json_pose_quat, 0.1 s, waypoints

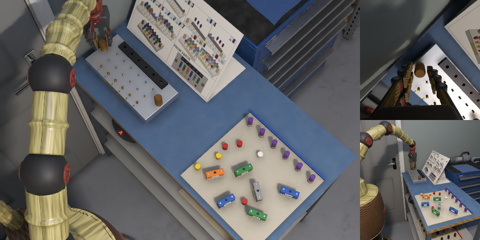R 529 570 85, 0 0 -100, 81 -58 0, 34. Camera 185 -400 1658, 22 33 -92, 80 -60 -3
{"arm": {"position": [0.529, 0.570, 0.085], "rotation": [0.000, -0.890, -0.456, -0.003], "gripper": 0.034}}

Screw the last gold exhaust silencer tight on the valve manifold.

{"arm": {"rotation": [0.001, -0.825, -0.565, -0.001]}}
